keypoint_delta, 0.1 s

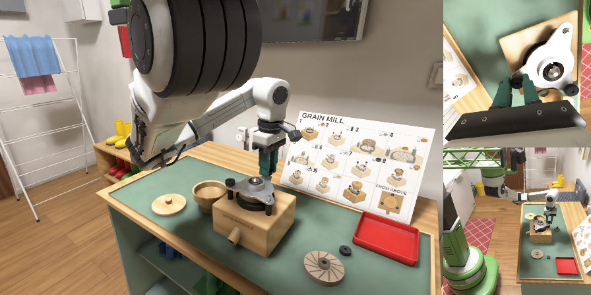R 127 342 643, 0 100 0, -71 0 -70, 26. Camera 516, -1 38 92, 100 3 0

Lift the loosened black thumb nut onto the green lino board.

R500499500482500501517501501
